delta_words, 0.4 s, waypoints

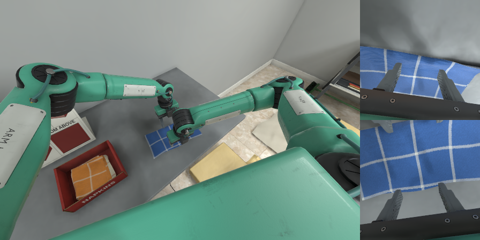R -6 615 338, -9 98 15, 88 0 48, 68. L -55 615 448, 9 98 -15, 88 -1 48, 68. Base. Head -19 53. Camera 1518, 0 80 60, 100 0 0

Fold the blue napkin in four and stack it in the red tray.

R right 4 down 29 away 2 L left 5 down 29 away 1 B500500500 E499500
